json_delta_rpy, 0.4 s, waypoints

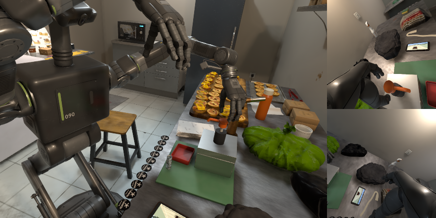R 435 46 501, 0 0 -100, 100 0 0, 96, tips 15 -12 123, 21 106 124, 4 106 125, -13 107 122, -28 104 102. L 516 362 255, 0 0 -100, -81 58 0, 53, tips 15 -13 124, 23 -81 125, 6 -81 126, -10 -40 66, -22 -39 59. Base. Camera 716 -326 606, -53 71 -46, 78 62 7

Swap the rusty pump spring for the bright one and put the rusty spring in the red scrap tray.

{"right": {"position": {"x": -0.7, "y": -0.2, "z": 0.2}, "rotation": {"roll": 0.0, "pitch": -0.1, "yaw": 0.0}}, "left": {"position": {"x": -0.5, "y": -0.2, "z": -4.0}, "rotation": {"roll": -0.2, "pitch": -0.2, "yaw": -0.9}, "thumb": {"thumb_x": 0.1, "thumb_y": 0.3, "thumb_z": 0.0}, "index": {"index_x": 0.2, "index_y": 0.2, "index_z": 0.3}, "middle": {"middle_x": -0.3, "middle_y": 0.2, "middle_z": -0.2}, "ring": {"ring_x": -0.9, "ring_y": -0.1, "ring_z": -0.3}, "little": {"little_x": 0.4, "little_y": 0.0, "little_z": 0.7}}, "base": {"forward": 0.6, "left": 0.1, "turn_left": 0.0}}
